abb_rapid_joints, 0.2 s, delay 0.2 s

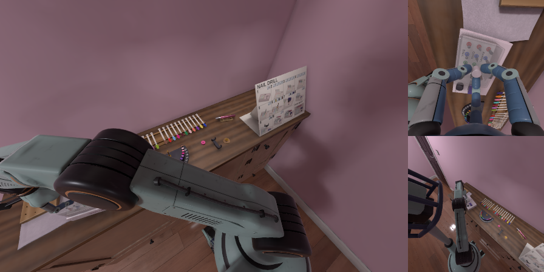R joints -53 48 56 -10 69 84, 407 514 115, 7 -1 -100, 88 -47 7, 20, tips 0 -18 146, 16 9 147, -16 9 146. Torso joints 290. Base. Head -31 52. Camera 36 171 645, 53 -32 -78, -52 -85 0
MoveAbsJ [-52.8,48.5,56.4,-10.0,69.3,84.1], vmax, fine, tool0;
g_MoveTo 20.3;
Set_thumb [0.0,-17.6,146.5];
Set_index [16.2,9.3,146.6];
Set_middle [-15.5,9.5,146.2];
Set_torso [290.2];
Set_base [0.0,0.0,0.0];
Set_head [-31.4,51.5];

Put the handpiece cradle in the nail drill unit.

MoveAbsJ [-52.9,47.9,55.8,-9.9,70.4,83.9], vmax, fine, tool0;
g_MoveTo 33.8;
Set_thumb [0.0,-28.5,146.4];
Set_index [25.1,14.8,146.8];
Set_middle [-24.9,13.8,146.3];
Set_base [0.1,0.0,0.0];
